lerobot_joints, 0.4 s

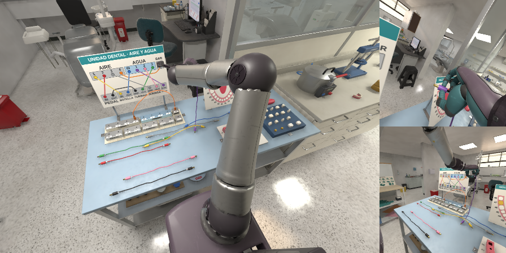R joints 28 38 40 87 70 -51 -61, 730 -121 1158, 50 -25 -83, 55 -65 53, 2, tips 19 34 105, 19 58 108, 7 45 62, -10 43 55, -22 42 50. Torso joints 724. Base. Camera 15 128 1605, 60 -21 -77, -33 -94 0
{"j1.pos": 28.0, "j2.pos": 37.6, "j3.pos": 39.9, "j4.pos": 87.1, "j5.pos": 70.4, "j6.pos": -51.4, "j7.pos": -61.4, "grip.pos": 2, "thumb_x.pos": 18.8, "thumb_y.pos": 34.5, "thumb_z.pos": 105.5, "index_x.pos": 19.3, "index_y.pos": 57.6, "index_z.pos": 107.6, "middle_x.pos": 6.7, "middle_y.pos": 45.4, "middle_z.pos": 62.2, "ring_x.pos": -9.9, "ring_y.pos": 42.6, "ring_z.pos": 55.5, "little_x.pos": -22.2, "little_y.pos": 42.0, "little_z.pos": 50.3, "t1.pos": 724.2, "forward.pos": 0.0, "left.pos": 0.0, "turn_left.pos": 0.0}

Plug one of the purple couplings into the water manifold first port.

{"j1.pos": 34.6, "j2.pos": 20.8, "j3.pos": 41.2, "j4.pos": 100.0, "j5.pos": 65.7, "j6.pos": -40.9, "j7.pos": -65.8, "grip.pos": 0, "thumb_x.pos": 19.6, "thumb_y.pos": 42.2, "thumb_z.pos": 101.8, "index_x.pos": 20.5, "index_y.pos": 49.2, "index_z.pos": 103.2, "middle_x.pos": 6.7, "middle_y.pos": 44.7, "middle_z.pos": 62.8, "ring_x.pos": -10.1, "ring_y.pos": 42.0, "ring_z.pos": 55.8, "little_x.pos": -21.5, "little_y.pos": 41.3, "little_z.pos": 50.2, "t1.pos": 724.2, "forward.pos": 0.0, "left.pos": 0.0, "turn_left.pos": 0.0}
